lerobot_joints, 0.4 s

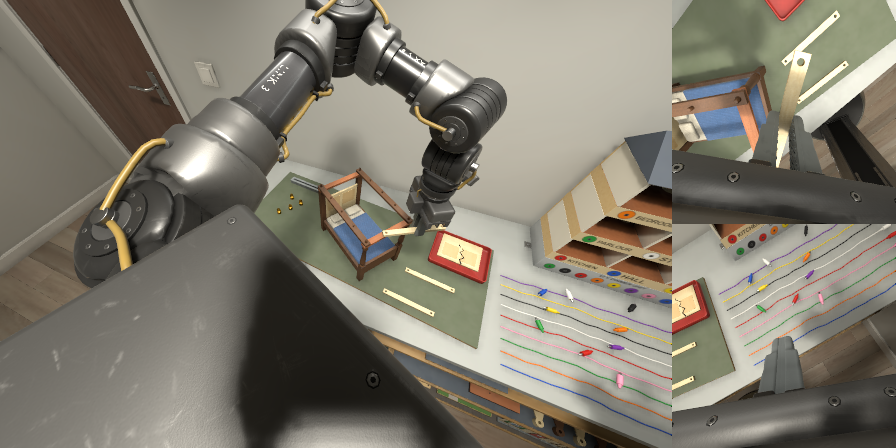R joints 117 55 -126 138 -58 -33 -21, 488 -321 1095, 57 6 -82, 9 -100 -1, 0. L joints 106 23 -112 112 -70 8 -39, 482 161 1062, 0 0 -100, -59 -81 0, 13. Torso joints 845. Base. Head 46 53. Camera 101 52 1533, 42 43 -80, 72 -69 0
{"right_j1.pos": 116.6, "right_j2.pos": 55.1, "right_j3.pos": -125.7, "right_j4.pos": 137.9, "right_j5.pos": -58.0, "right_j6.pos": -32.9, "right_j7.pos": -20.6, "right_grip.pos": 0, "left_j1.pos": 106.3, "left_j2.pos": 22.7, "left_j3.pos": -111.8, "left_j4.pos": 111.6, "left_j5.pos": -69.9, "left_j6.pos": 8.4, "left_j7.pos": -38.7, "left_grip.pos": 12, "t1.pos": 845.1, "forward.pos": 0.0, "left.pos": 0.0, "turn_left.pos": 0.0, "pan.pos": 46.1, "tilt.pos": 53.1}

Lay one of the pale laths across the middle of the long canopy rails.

{"right_j1.pos": 116.7, "right_j2.pos": 55.2, "right_j3.pos": -125.7, "right_j4.pos": 138.0, "right_j5.pos": -58.1, "right_j6.pos": -32.8, "right_j7.pos": -20.6, "right_grip.pos": 0, "left_j1.pos": 111.5, "left_j2.pos": 36.1, "left_j3.pos": -118.2, "left_j4.pos": 114.8, "left_j5.pos": -69.1, "left_j6.pos": 9.4, "left_j7.pos": -35.1, "left_grip.pos": 0, "t1.pos": 844.6, "forward.pos": 0.0, "left.pos": 0.0, "turn_left.pos": 0.0, "pan.pos": 46.0, "tilt.pos": 53.0}
